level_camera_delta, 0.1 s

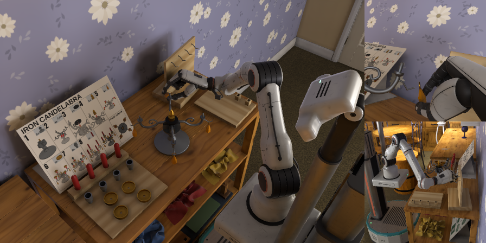R -54 1050 1189, -79 60 -15, -61 -73 31, 5, tips 22 48 177, 23 84 178, 10 64 89, -15 60 80, -31 59 72. Base. Camera 1154, 1 72 69, 100 -1 0

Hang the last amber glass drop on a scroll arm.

R497501499499499501495t502510498i501492498m500500500r500500500l501500500
